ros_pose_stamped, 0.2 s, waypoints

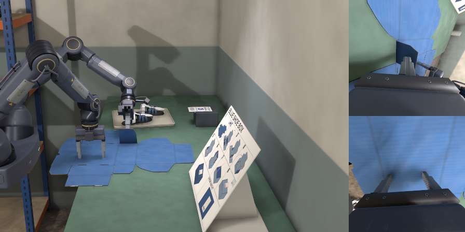R 413 -40 815, 0 0 -100, 100 0 0, 84. L 554 121 865, -1 -70 -71, -1 -71 70, 0. Base. Camera 641 -1709 1517, 6 95 -31, 100 -6 0
right_pose: {position: {x: 0.4130, y: -0.0404, z: 0.8148}, orientation: {x: 0.706, y: 0.708, z: 0.000, w: 0.000}}
right_gripper: {position: 0.0844}
left_pose: {position: {x: 0.5545, y: 0.1215, z: 0.8651}, orientation: {x: 0.925, y: -0.009, z: -0.003, w: 0.381}}
left_gripper: {position: 0.0000}
base: {forward: 0.0000, left: 0.0000, turn_left: 0.000}

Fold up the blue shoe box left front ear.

right_pose: {position: {x: 0.4134, y: -0.0412, z: 0.8080}, orientation: {x: 0.706, y: 0.708, z: -0.002, w: -0.001}}
right_gripper: {position: 0.0853}
left_pose: {position: {x: 0.5302, y: 0.1723, z: 0.8667}, orientation: {x: 0.924, y: -0.009, z: -0.004, w: 0.381}}
